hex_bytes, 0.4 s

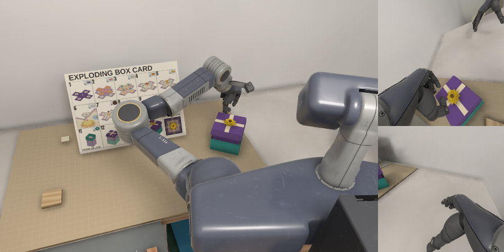R 571 743 874, -49 87 -11, -21 0 98, 96, tips 15 -13 123, 21 106 124, 4 107 125, -13 107 121, -28 104 102. L 166 640 873, -1 100 0, -55 -1 -83, 14, tips 17 -27 107, 17 -67 108, 6 -44 74, -10 -40 66, -21 -39 60. Camera 816, 1 64 77, 100 -2 0

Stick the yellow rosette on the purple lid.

8008008008008008000008008008008008008008008008008008008008008008007F58027F1800800800DB8800800800800800800800800800800800800800800800
